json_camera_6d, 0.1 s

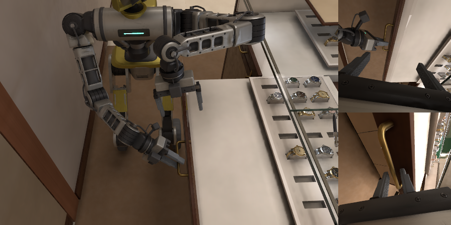R 34 183 994, 83 51 23, 53 -56 -64, 26. L 38 -11 860, 21 76 61, 98 -16 -14, 110. Camera 1631, -1 -64 -77
{"right": {"position": [0.034, 0.183, 0.994], "rotation": [0.196, -0.655, 0.730, 0.525, -0.558, -0.642], "gripper": 0.026}, "left": {"position": [0.038, -0.011, 0.860], "rotation": [0.009, -0.626, 0.780, 0.977, -0.159, -0.140], "gripper": 0.110}}

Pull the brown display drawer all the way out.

{"right": {"position": [0.035, 0.185, 0.995], "rotation": [0.196, -0.654, 0.730, 0.526, -0.558, -0.642], "gripper": 0.026}, "left": {"position": [0.038, -0.011, 0.860], "rotation": [0.009, -0.626, 0.780, 0.977, -0.159, -0.139], "gripper": 0.110}}
